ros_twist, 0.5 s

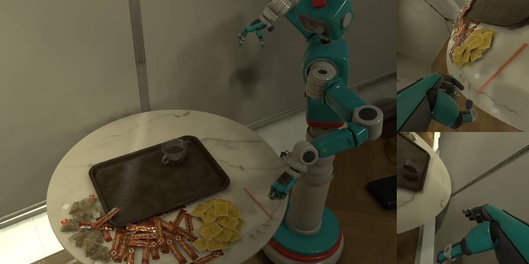R 296 55 340, 0 0 -100, 100 0 0, 63, tips 10 -8 81, 14 69 82, 3 70 83, -8 70 80, -19 69 68. L 127 485 67, -1 -1 -100, -64 -77 1, 11, tips 11 -16 72, 11 -45 73, 4 -29 49, -7 -26 44, -14 -25 40. Camera 114 1405 1026, 21 -75 -62, -97 -26 -1

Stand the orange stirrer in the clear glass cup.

right_twist: {linear: {x: 0.000, y: 0.000, z: 0.000}, angular: {x: 0.00, y: 0.00, z: 0.00}}
right_gripper: {position: 0.063}
right_thumb: {thumb_x: 0.000, thumb_y: 0.000, thumb_z: 0.000}
right_index: {index_x: 0.000, index_y: 0.000, index_z: 0.000}
right_middle: {middle_x: 0.000, middle_y: 0.000, middle_z: 0.000}
right_ring: {ring_x: 0.000, ring_y: 0.000, ring_z: 0.000}
right_little: {little_x: 0.000, little_y: 0.000, little_z: 0.000}
left_twist: {linear: {x: 0.034, y: 0.007, z: -0.048}, angular: {x: 0.00, y: 0.00, z: 0.00}}
left_gripper: {position: 0.011}
left_thumb: {thumb_x: 0.000, thumb_y: 0.000, thumb_z: 0.000}
left_index: {index_x: 0.000, index_y: 0.000, index_z: 0.000}
left_middle: {middle_x: 0.000, middle_y: 0.000, middle_z: 0.000}
left_ring: {ring_x: 0.000, ring_y: 0.000, ring_z: 0.000}
left_little: {little_x: 0.000, little_y: 0.000, little_z: 0.000}
